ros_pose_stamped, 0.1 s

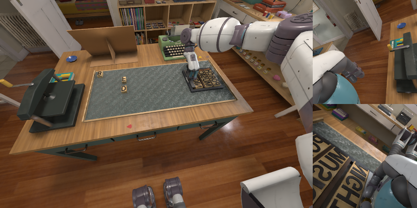R 720 -375 37, -3 2 -100, -100 6 3, 0, tips 25 46 133, 27 75 136, 9 56 78. L 370 563 395, 0 0 -100, -88 -48 0, 119, tips 22 14 152, 30 -130 154, 6 -130 154. Base. Camera 220 -16 563, 53 -12 -84, -23 -97 0
right_pose: {position: {x: 0.7197, y: -0.3747, z: 0.0375}, orientation: {x: 0.686, y: -0.727, z: -0.020, w: 0.004}}
right_gripper: {position: 0.0000}
right_thumb: {thumb_x: 0.0248, thumb_y: 0.0456, thumb_z: 0.1335}
right_index: {index_x: 0.0268, index_y: 0.0754, index_z: 0.1360}
right_middle: {middle_x: 0.0087, middle_y: 0.0556, middle_z: 0.0783}
left_pose: {position: {x: 0.3701, y: 0.5628, z: 0.3953}, orientation: {x: -0.860, y: 0.510, z: 0.001, w: 0.002}}
left_gripper: {position: 0.1190}
left_thumb: {thumb_x: 0.0215, thumb_y: 0.0136, thumb_z: 0.1519}
left_index: {index_x: 0.0299, index_y: -0.1296, index_z: 0.1536}
left_middle: {middle_x: 0.0058, middle_y: -0.1302, middle_z: 0.1545}
base: {forward: 0.0000, left: 0.0000, turn_left: 0.000}

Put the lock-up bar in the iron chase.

right_pose: {position: {x: 0.7192, y: -0.3836, z: 0.0391}, orientation: {x: 0.686, y: -0.727, z: -0.020, w: 0.004}}
right_thumb: {thumb_x: 0.0271, thumb_y: 0.0593, thumb_z: 0.1262}
right_index: {index_x: 0.0293, index_y: 0.0610, index_z: 0.1283}
right_middle: {middle_x: 0.0087, middle_y: 0.0556, middle_z: 0.0782}
left_pose: {position: {x: 0.3694, y: 0.5629, z: 0.3954}, orientation: {x: -0.860, y: 0.510, z: 0.001, w: 0.002}}
base: {forward: 0.0001, left: -0.0002, turn_left: 0.000}
